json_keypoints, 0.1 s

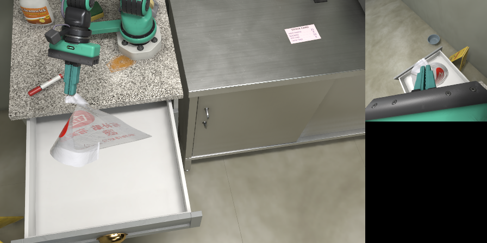R 447 -195 533, 64 -28 -71, -40 -92 0, 2. Camera 1026 -29 1374, -47 10 -88, 16 99 2
{"arm": {"points": [369.9, -161.6, 618.3, 451.6, -185.6, 533.0, 443.0, -205.3, 533.0]}}

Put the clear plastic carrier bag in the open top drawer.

{"arm": {"points": [372.7, -164.4, 599.8, 454.7, -187.5, 514.6, 445.7, -208.4, 514.5]}}
